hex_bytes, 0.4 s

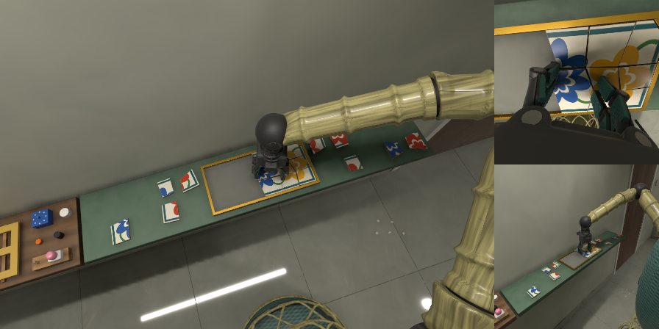R 40 827 354, 0 100 0, 100 0 -8, 67. Base. Camera 856, -3 91 41, 100 4 0

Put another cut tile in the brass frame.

7C078D7667F58037E443E800800800
